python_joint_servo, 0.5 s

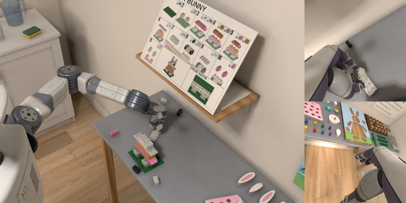R joints 68 62 -42 135 -112 102 -120, 444 -238 1027, 0 0 -100, 100 0 0, 96, tips 15 -12 123, 21 106 124, 4 106 125, -13 107 122, -28 104 102. L joints 54 71 -56 111 43 -87 80, 534 433 882, 0 1 -100, -72 -70 -1, 15, tips 15 -24 124, 17 -64 125, 7 -44 64, -10 -41 57, -22 -41 52. Torso joints 623. Base. Camera 449 -612 1944, 4 75 -66, 100 -6 0
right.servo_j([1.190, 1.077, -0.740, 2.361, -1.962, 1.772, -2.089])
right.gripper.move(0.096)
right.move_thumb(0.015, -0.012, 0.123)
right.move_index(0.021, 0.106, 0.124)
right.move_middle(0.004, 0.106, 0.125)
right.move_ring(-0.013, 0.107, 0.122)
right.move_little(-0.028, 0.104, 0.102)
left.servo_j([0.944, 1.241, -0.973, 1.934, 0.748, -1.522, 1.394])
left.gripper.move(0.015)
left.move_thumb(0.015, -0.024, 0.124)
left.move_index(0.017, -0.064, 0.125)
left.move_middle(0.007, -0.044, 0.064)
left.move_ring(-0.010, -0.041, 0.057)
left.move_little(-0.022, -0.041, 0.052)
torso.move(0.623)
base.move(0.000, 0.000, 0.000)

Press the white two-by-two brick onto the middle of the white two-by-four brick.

right.servo_j([1.193, 1.075, -0.740, 2.362, -1.961, 1.775, -2.088])
left.servo_j([1.087, 1.232, -0.943, 2.191, 0.898, -1.669, 1.332])
left.gripper.move(0.001)
left.move_thumb(0.019, -0.048, 0.117)
left.move_index(0.019, -0.042, 0.117)
left.move_middle(0.007, -0.045, 0.063)
left.move_ring(-0.011, -0.042, 0.057)
left.move_little(-0.021, -0.042, 0.051)
